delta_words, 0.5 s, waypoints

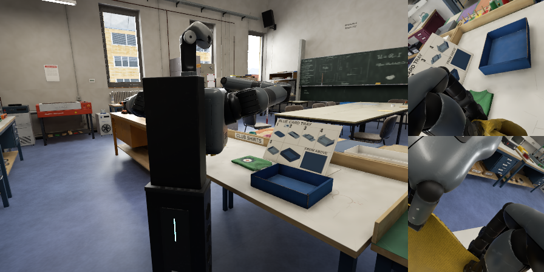R 64 191 1373, 0 100 -1, -97 0 23, 3, tips 16 30 123, 24 49 124, 6 50 125, -13 48 121. L 34 189 1259, -1 100 1, -97 -1 24, 0, tips 12 -37 123, 24 -48 124, 6 -53 126, -13 -49 121. Base. Camera 1292, -1 22 98, 100 2 0

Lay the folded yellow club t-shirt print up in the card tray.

R left 1 tipaway 0 close 3t506538482i498477487m500486492r500500500 L left 1 tipaway 0t510464481i498523487m500514492r500501500 B482503334
